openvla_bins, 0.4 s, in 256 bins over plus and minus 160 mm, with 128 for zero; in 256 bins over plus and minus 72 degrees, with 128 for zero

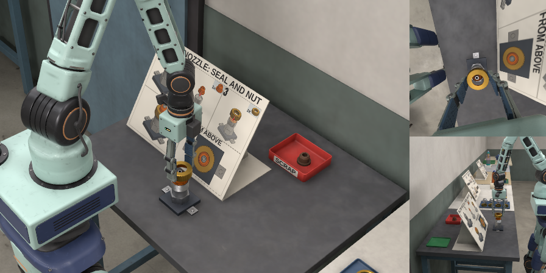R -61 77 1743, -2 77 64, 62 -49 61, 56. Base. Camera 2111, 3 -76 -65

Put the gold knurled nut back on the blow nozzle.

128 129 128 129 97 102 86 128 128 128
